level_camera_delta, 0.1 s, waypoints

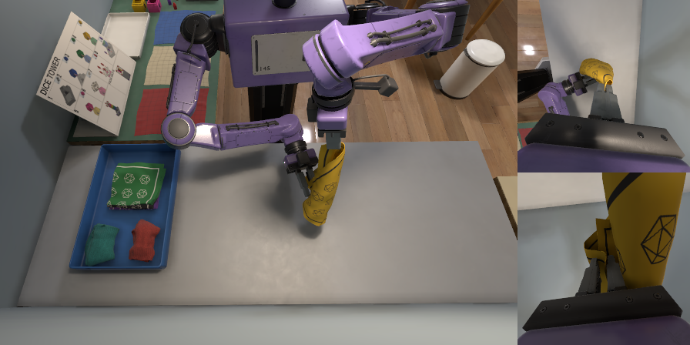R 148 774 293, 29 21 -93, 95 0 30, 17. L 153 500 301, 22 97 -13, -20 -9 -98, 2. Base. Camera 1757, -1 91 42, 100 1 0

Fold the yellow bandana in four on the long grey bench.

R499500500500499500500 L500500500500500500498 B500500500
